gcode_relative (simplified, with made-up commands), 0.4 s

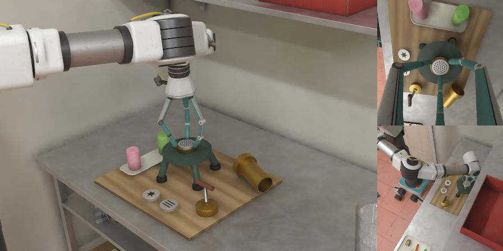R 614 -31 123, 0 0 -100, 95 -31 0, 51, tips 0 -31 199, 28 16 199, -28 16 199. Camera -252 -1180 873, 55 71 -44, 77 -64 -8

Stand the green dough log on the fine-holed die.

G91 G1 X8.6 Y48.1 Z12.4 A7.1 B-11.0 C-12.8 S63.5
M100 (thumb) 0.0 -3.6 -0.1
M100 (index) 1.8 1.5 0.0
M100 (middle) -2.4 1.2 0.0
